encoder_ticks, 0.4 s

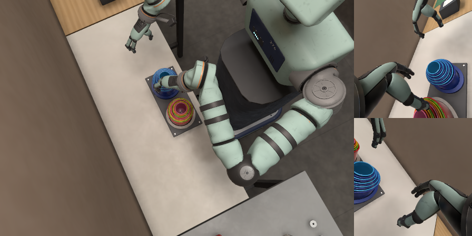R joints 107 90 -99 135 -136 61 -127, 460 -233 152, -1 0 -100, 98 20 0, 64, tips 12 0 105, 18 78 105, 3 78 105. L joints 85 37 -60 121 84 -103 94, 441 -29 158, 3 2 -100, -83 56 -1, 70, tips 13 2 104, 18 -80 106, 3 -80 105. Torso joints 199. Base. Camera 546 258 1050, -9 -20 -98, -90 44 -1
3262,3078,917,3580,504,2745,600,64,12,0,105,18,78,105,3,78,105,3010,2474,1360,3423,3007,878,3116,70,13,2,104,18,-80,106,3,-80,105,199,0,0,2048

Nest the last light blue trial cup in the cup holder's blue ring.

3264,3079,917,3581,506,2746,598,65,12,1,105,18,78,105,3,78,105,2921,2681,1459,3530,3067,938,2989,69,13,1,104,18,-80,106,3,-80,105,199,0,0,2048
